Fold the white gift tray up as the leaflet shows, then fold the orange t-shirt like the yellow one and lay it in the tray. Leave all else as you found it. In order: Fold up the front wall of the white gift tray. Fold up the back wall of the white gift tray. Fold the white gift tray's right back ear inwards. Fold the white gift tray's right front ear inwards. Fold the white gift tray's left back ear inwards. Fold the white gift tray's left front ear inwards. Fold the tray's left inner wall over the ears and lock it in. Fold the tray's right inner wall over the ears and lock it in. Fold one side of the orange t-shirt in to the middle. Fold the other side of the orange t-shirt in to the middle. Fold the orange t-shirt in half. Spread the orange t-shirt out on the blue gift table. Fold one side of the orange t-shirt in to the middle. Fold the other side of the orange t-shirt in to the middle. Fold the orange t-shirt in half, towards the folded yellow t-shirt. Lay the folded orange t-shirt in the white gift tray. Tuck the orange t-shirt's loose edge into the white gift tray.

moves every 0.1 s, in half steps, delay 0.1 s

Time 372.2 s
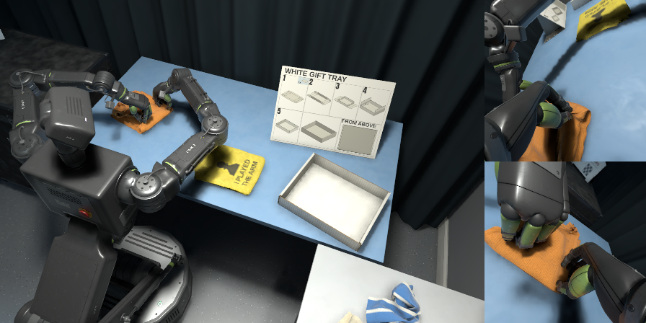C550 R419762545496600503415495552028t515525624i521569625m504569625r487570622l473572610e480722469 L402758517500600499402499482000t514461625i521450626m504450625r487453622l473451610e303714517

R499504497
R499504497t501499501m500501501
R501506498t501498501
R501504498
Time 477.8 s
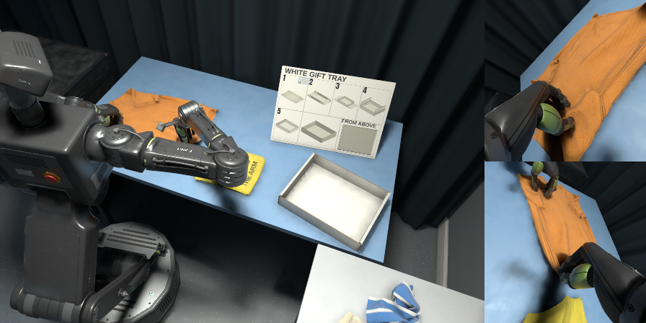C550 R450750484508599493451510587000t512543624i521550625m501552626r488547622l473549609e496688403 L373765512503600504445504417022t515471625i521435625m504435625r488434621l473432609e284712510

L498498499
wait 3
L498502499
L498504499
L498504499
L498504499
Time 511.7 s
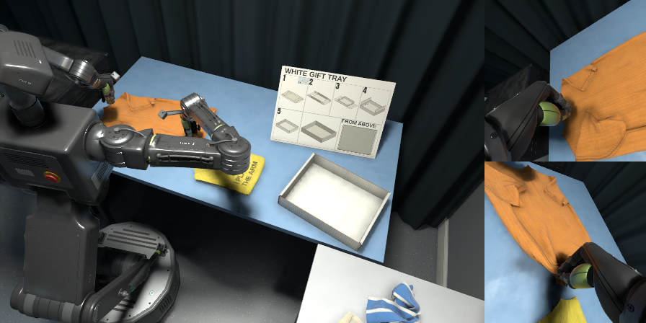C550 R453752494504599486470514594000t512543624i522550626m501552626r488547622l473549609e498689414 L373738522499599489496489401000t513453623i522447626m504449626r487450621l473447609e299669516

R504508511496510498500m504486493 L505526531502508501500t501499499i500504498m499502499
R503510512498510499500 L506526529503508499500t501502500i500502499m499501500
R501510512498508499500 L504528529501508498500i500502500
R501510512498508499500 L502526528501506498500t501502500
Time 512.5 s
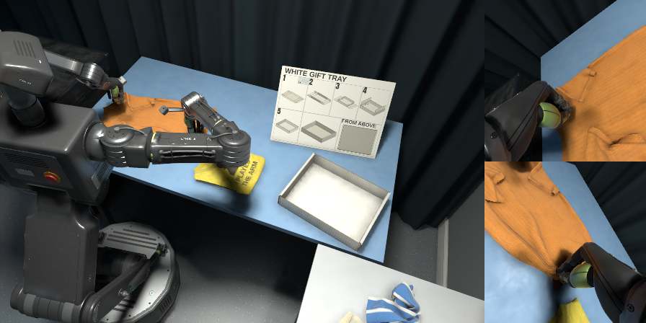C550 R455757500503598482484519597000t513544624i522550626m505554628r488547622l473549609e498690422 L376750535499600491484491402000t513454622i522448626m503449626r487450621l473447609e299678518

R503508508498508499500 L502524519503504499500
R501508507498506499500 L500522518502504501500i500501500
R499508506498506499500 L501520516t500501500
R500508504498506499500 L502520514501502498500m500499500
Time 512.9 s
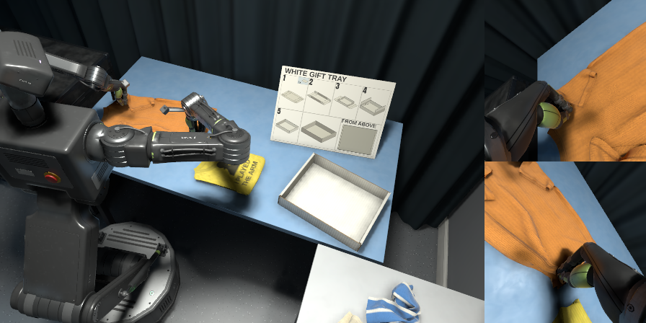C550 R456760501502598481489520597000t513544624i522550626m505554628r488547622l473549609e498691424 L377756540498600492481492402000t513454622i522449626m503449626r487450621l473447609e300681518

R502508505500506500500 L503520512503504499500
R500508504500504500500 L499516511
R499504502500504500500 L499510506
L498506504501500498500
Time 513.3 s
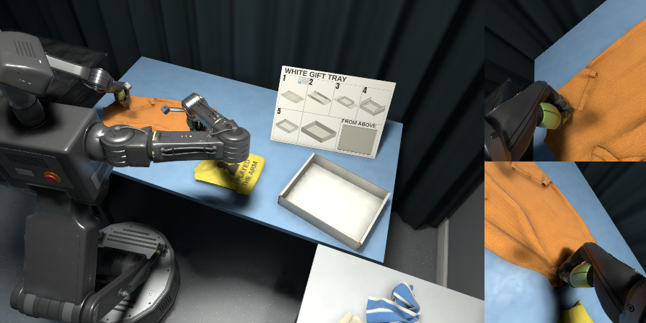C550 R456762503501598480493520598000t513544624i522550626m505554628r488547622l473549609e497692426 L378761543498600493479493403000t513455622i522449626m503449626r487450621l473447609e301684519

R498500499
L498500499m500501500
R498498499 Li501499500
hold
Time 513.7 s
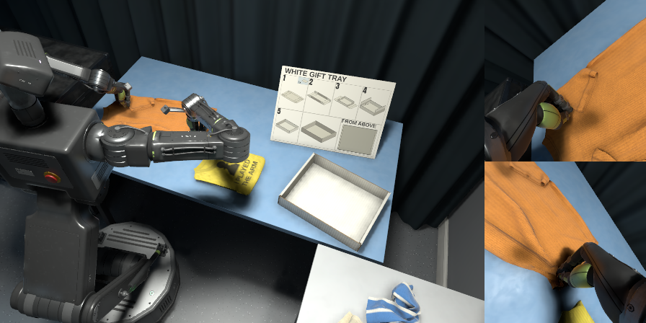C550 R456762503501598480494520598000t513544624i522550626m505554628r488547622l473549609e497692426 L378762544499600493479493403000t513455622i522450626m503449626r487450621l473447609e301685519

L499496497i501498501r500499500
L497490496500502500500t500505500i501492502m500496500r500495501l499496500
L496480494503502499500t500514501i501486502m499490501r500488501l499492500
L493468486503504499500t500520501i500484501m499484502r500484500l499485500
L492458479503508499500i499486501m501487500r500489500l500490500
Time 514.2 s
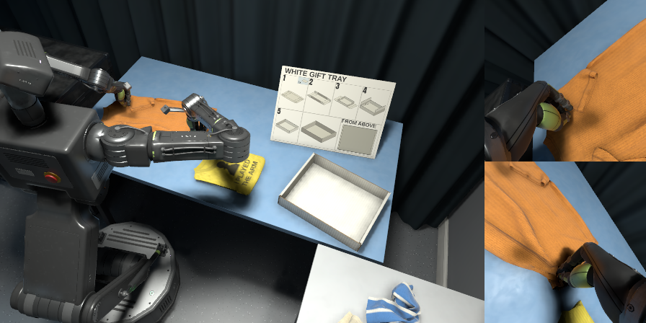C550 R456762503501598480494520598000t513544624i522550626m505554628r488547622l473549609e497692426 L378760544499600494478494403002t513461622i524443627m503445626r487444622l472444609e300684519

L491458476504508500500i499493499r500494500l500492500
L489462473504508500500t501502501i499498499l501496500
L488466468503510499500i499501498
L487470465501510498500
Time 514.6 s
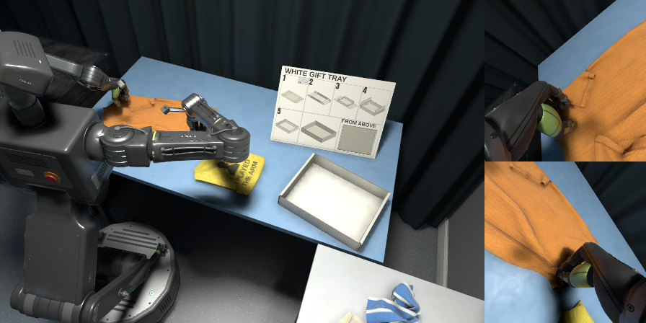C550 R456762503501598480494520598000t513544624i522550626m505554628r488547622l473549609e497692426 L377752539499600497472497404029t513476623i523431627m503432626r487433622l472431609e297679518

L487472461503512499500t501499500
L486474458503512499500i499500500
L486476454501512498500
L485480451501512498500t501499501i499501500m501501500
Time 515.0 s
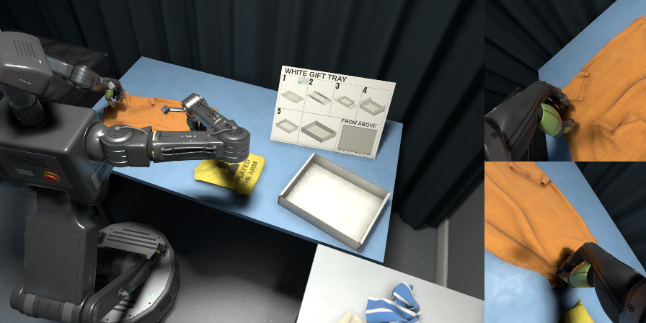C550 R456762503501598480494520598000t513544624i522550626m505554628r488547622l473549609e497692426 L374746531500600499464499407028t514475624i522432626m503432626r487432622l473430609e292675516

L484486450502514501500m501501499
L484490453500514500500e486488493
L487492461500510500500t500499500e494490495
L492496474500506500500e492496498
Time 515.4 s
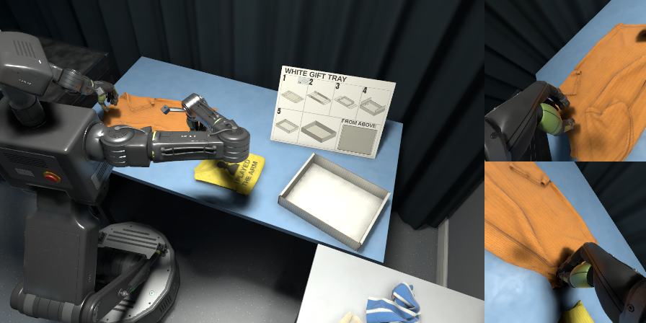C550 R456762503501598480494520598000t513544624i522550626m505554628r488547622l473549609e497692426 L371743520500600500455500411026t515474625i521433626m504433625r487432622l473430609e288673514

L495498487e498498499
hold
hold
hold
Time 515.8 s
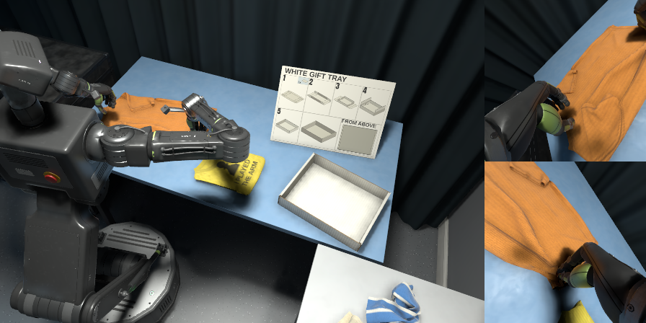C550 R456762503501598480494520598000t513544624i522550626m505554628r488547622l473549609e497692426 L370743517500600500453500412026t515474625i521433626m504433625r487432622l473430609e287672514

R497498496 L502502501500502500500
R498498495 L503506504500504500500
R497498492500498500500 L507512510500508500500
R496498489 L508518515501512498500
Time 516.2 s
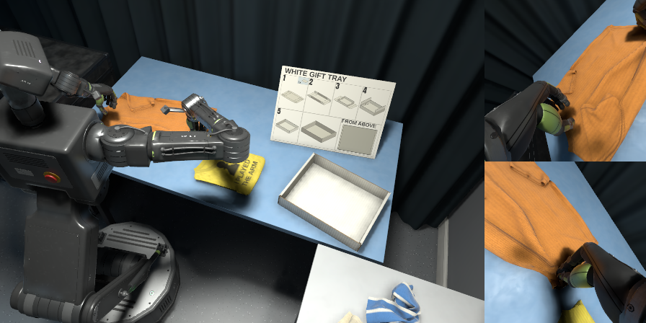C550 R456762503501598480494520598000t513544624i522550626m505554628r488547622l473549609e497692426 L371744518500600500451500413026t515474625i521433626m504433625r487432622l473430609e287673514

R497500488 L511522519501514498500
R495500487500498500500 L511522519500514500500
R495498487 L512522517500514500500
R497498488498498499500 L512522517500514500500
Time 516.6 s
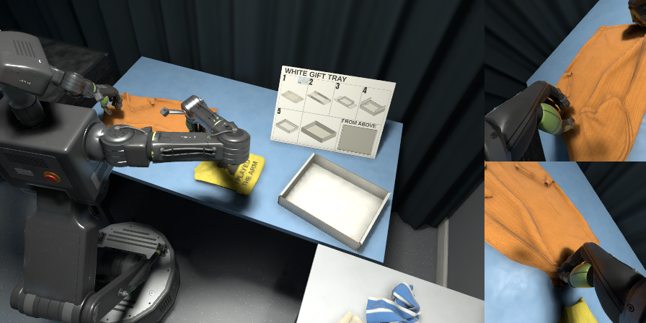C550 R456762500501598480492520598000t513544624i522550626m505554628r488547622l473549609e498692424 L374749522500600500442500419026t515474625i521433626m504433625r487432622l473430609e287676515

R497498488 L510522516500514500500
R494498489500498500500 L510520516501512498500
R495500491 L507514512501510498500
R499500493 L504508506
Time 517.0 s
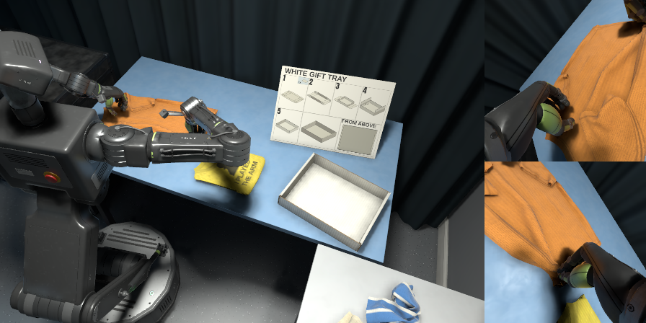C550 R455762498502598479491521597000t513544624i522550626m505554628r488547622l473549609e498691423 L377754526500600500434500425026t515474625i521433626m504433625r487432622l473430609e288679516

R498498495 L501502503500502500500
hold
hold
L496498498
R498498499 Lt500503500i500497500m500497500r500497500l500497500
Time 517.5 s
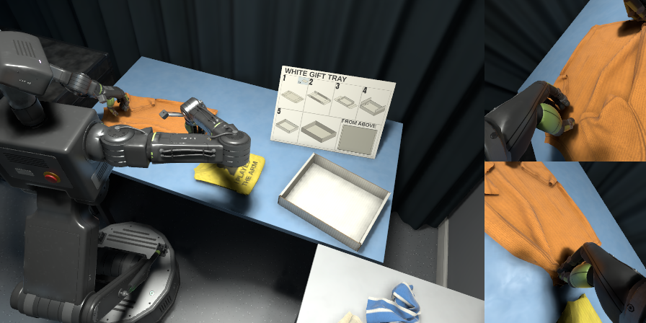C550 R455762497502598479491521597000t513544624i522550626m505554628r488547622l473549609e498691422 L378755527500600500433500426026t515474625i521433626m504433625r487432622l473430609e289679516

L498502495500496500500
L500508491500492500500i500498500
L502516486500486500500
L504522482499480502500
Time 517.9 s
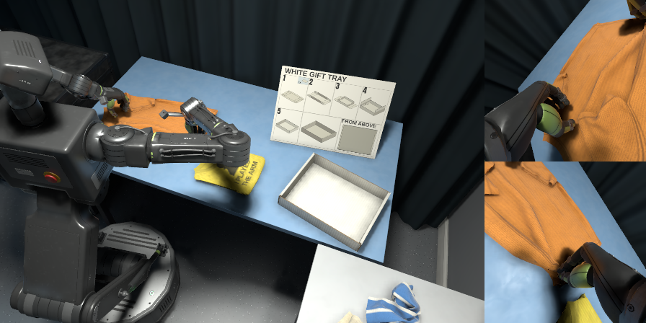C550 R455762498502598479491521597000t513544624i522550626m505554628r488547622l473549609e498691422 L378756525500600500436500423031t515476625i521430626m504430625r487430622l473428609e290680516

L503522484499482502500
L501522487498484499500
L501520489500488500500
L499518493500494500500
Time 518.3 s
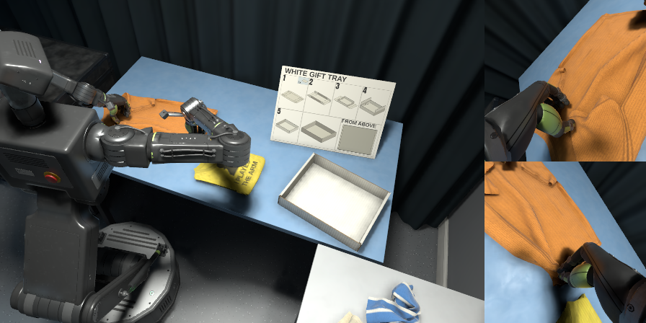C550 R455762498502598479491521597000t513544624i522550626m505554628r488547622l473549609e498691422 L379762522499600498447498415031t515476625i521430626m504430625r487430622l473428609e294685518

L498518495500496500500
L497516496
L499510497500498500500
hold
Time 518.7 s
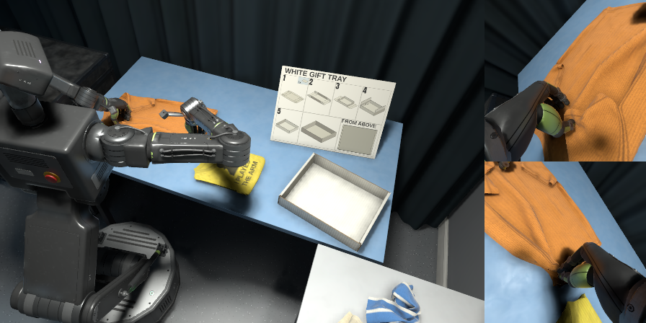C550 R455762498502598479491521597000t513544624i522550626m505554628r488547622l473549609e498691422 L379765522499600498449498414031t515476625i521430626m504430625r487430622l473428609e296689518

L498500499
hold
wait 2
L497498496t500493500i500506500m500505500r500506500l499504500
L496498494
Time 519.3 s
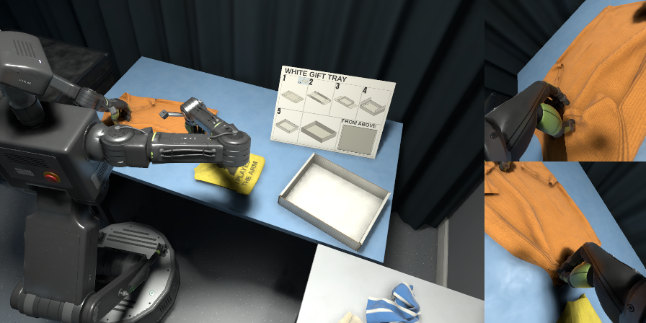C550 R455762498502598479491521597000t513544624i522550626m505554628r488547622l473549609e498691422 L379766522499600498449498414031t515476625i521430626m504430625r487430622l473428609e296689518

L494498493t500493500i500506500r500506500l500505500
L494498493t500494500i500506500m500505500r500506500l500505500
L494498493t500494499i500506499r500506500l500506500
L494498493t500494499i500506499m500505500r500506500l500506500
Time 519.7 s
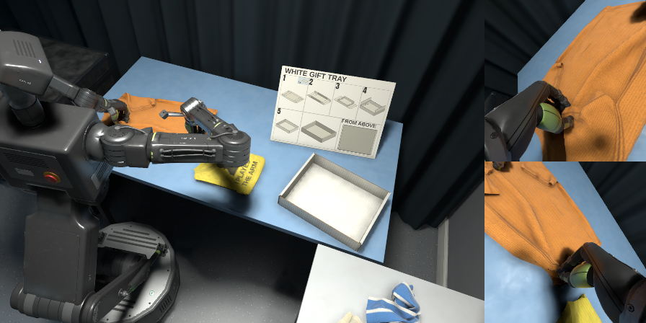C550 R455762498502598479491521597000t513544624i522550626m505554628r488547622l473549609e498691422 L378766520499600498449498414015t515468625i521438626m504437625r487438622l472434610e296689518

L494500493t500495500i500506500m500505500r500506500l500506500
L494500493m500505500r500506500l500506500
L494498493t500496500i500505500m500505500r500506499l500506500
L494498493t500495500i500507500m500505500r500506499l500506500
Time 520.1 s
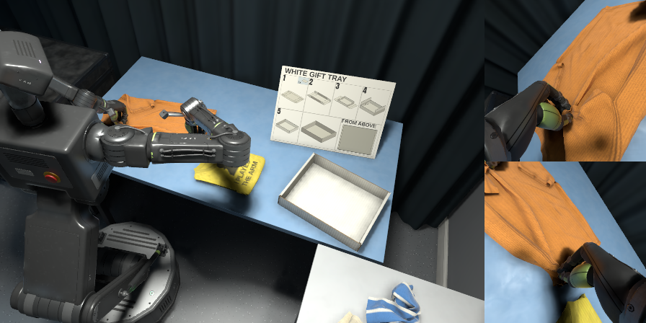C550 R455762498502598479491521597000t513544624i522550626m505554628r488547622l473549609e498691422 L377766519499600498449498414004t515463625i521444626m504443625r487446622l472442610e295690518

Lt500494500i500507499m500505500r500506500l500506500
L497498496t500493500i500507499m500505500l500506500
Li500507498m500506499
Lt500497498i500504499m500507499
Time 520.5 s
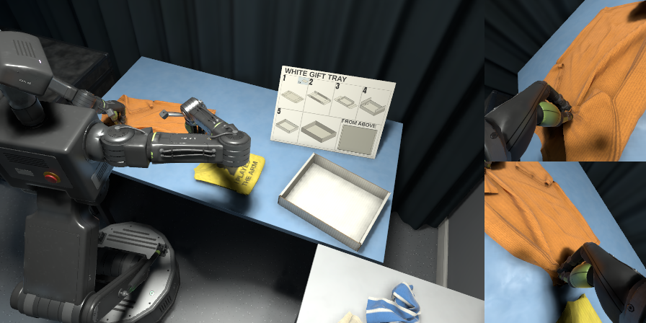C550 R455762498502598479491521597000t513544624i522550626m505554628r488547622l473549609e498691422 L377766519499600498449498414000t515462626i522447626m504447626r487452622l472449610e295690518

Lt501486496i499509497m500505498
Lt502471490i498516494m500508496
Lt504458482i497522490m501510494
Lt505456478i495523488m501512493
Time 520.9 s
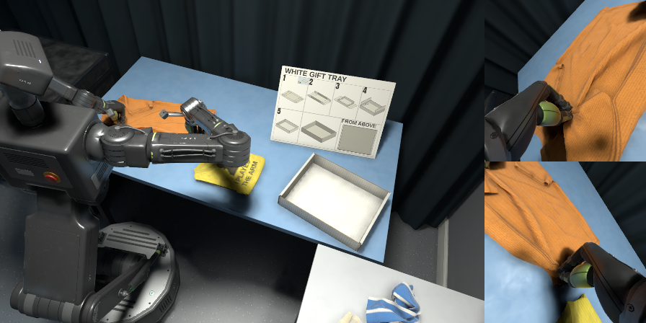C550 R455762498502598479491521597000t513544624i522550626m505554628r488547622l473549609e498691422 L377766518499600498449498414000t515460626i525450626m504449626r487453622l472451610e295690518

Lt506457478i494522489
hold
L498500499
Lm502514493
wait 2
L498498499
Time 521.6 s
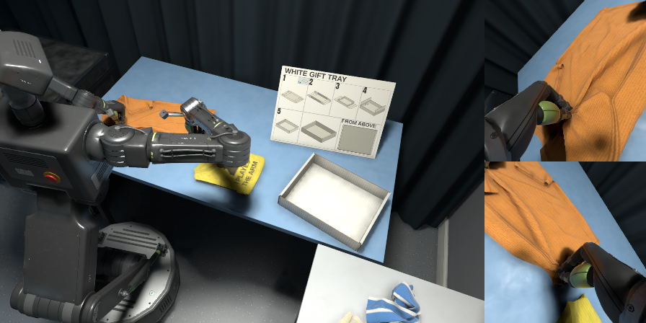C550 R455762498502598479491521597000t513544624i522550626m505554628r488547622l473549609e498691422 L377766518499600498449498414000t513458625i522449626m502448627r487453622l472451610e295690518

L498494499
L498488499
L498482499
L497478501
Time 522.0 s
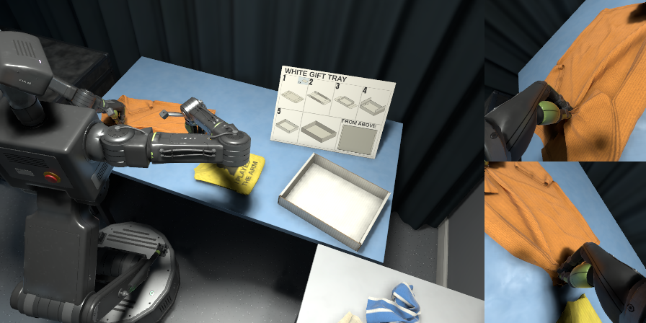C550 R455762498502598479491521597000t513544624i522550626m505554628r488547622l473549609e498691422 L377764519499600498449498414000t513458625i522449626m502448627r487453622l472451610e295689518

L499476502
L499472506500498500500
L498472508500494500500
L498478508e500480500
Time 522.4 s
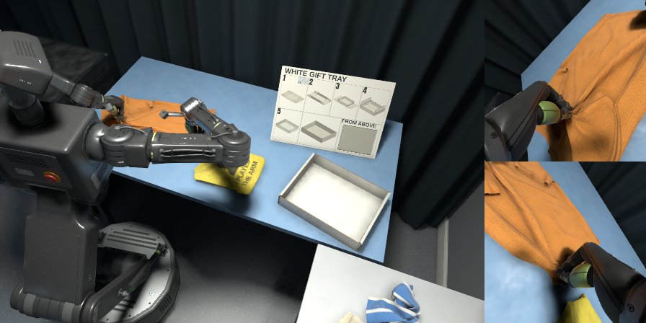C550 R455762498502598479491521597000t513544624i522550626m505554628r488547622l473549609e498691422 L377759520499600498450498413000t513458625i522449626m502448627r487453622l472451610e294686518

L499484506
L498490504500498500500
hold
L498498499
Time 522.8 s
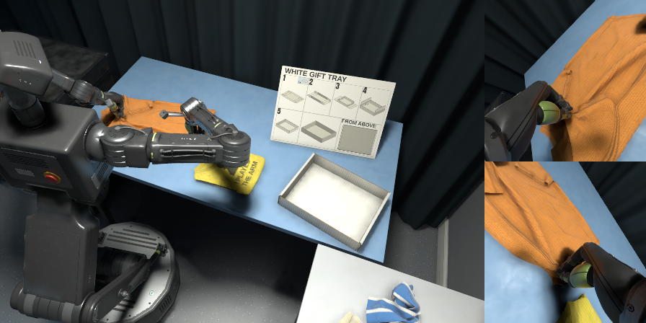C550 R455762498502598479491521597000t513544624i522550626m505554628r488547622l473549609e498692422 L377756521499600498452498412000t513458625i522449626m502448627r487453622l472451610e294683517

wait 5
R498498499 L499496502
L500494509
R499496502 L501492516
L501490521
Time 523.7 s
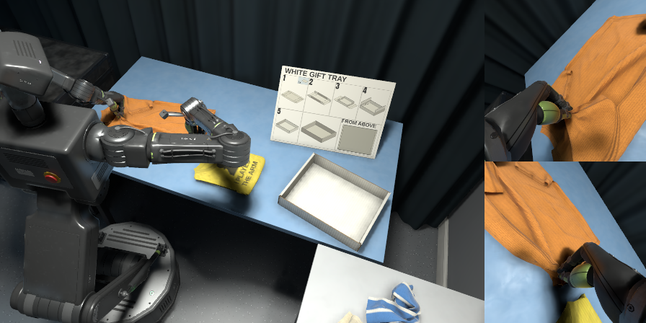C550 R455762498502598479491521597000t513544624i522550626m505554628r488547622l473549609e498692422 L378756522499600498452498412000t513458625i522449626m502448627r487453622l472451610e295682517

R499496502 L502492523497500501500
R501496503 L502494523
L502498523
R499498502 L501504522
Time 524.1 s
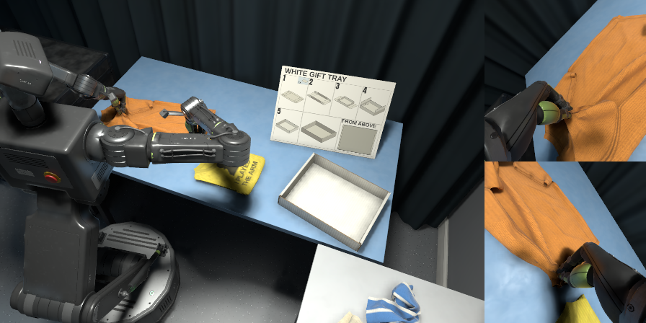C550 R456762498502598479491521597000t513544624i522550626m505554628r488547622l473549609e498692422 L378755527499600497452496412000t513458625i522449626m502448627r487453622l472451610e294681517

R499500502 L501510522
R499500502 L501512522
R497500501 L500516520
R497500501 L501518516
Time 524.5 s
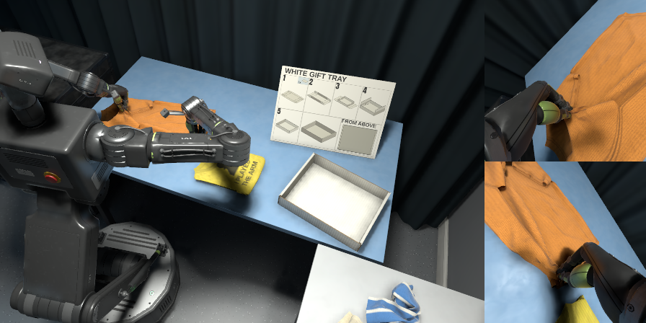C550 R456762499502598479491521597000t513544624i522550626m505554628r488547622l473549609e498692423 L379757532499600497452497412000t513457625i522449626m502448627r487453622l472451610e295682518

L500518513
R500500500 L499516511502500501500
L499514506
R498500499 L501508503
